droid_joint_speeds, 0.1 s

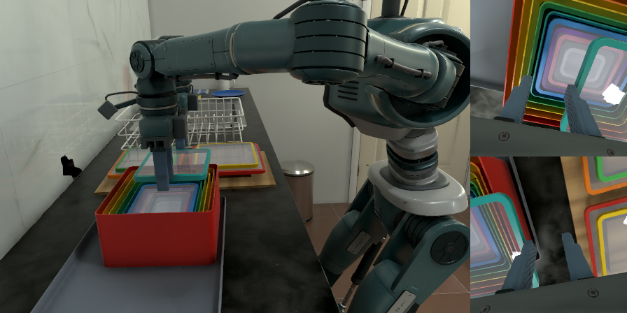R joints 97 6 -92 71 -83 92 66, 503 20 149, -1 -1 -100, -2 -100 1, 34. L joints 110 43 -111 89 -76 84 42, 509 242 150, 0 1 -100, -2 -100 -1, 41. Torso joints 395. Base. Camera 394 890 415, -2 -94 -33, -100 3 -3

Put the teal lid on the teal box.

[-0.05, -0.58, -0.02, -0.80, -0.04, -0.02, -0.19, 0.68, -0.09, 0.15, 0.00, -0.34, -0.06, 0.04, -0.50, 0.61, 0.000, 0.000, 0.000, 0.00]
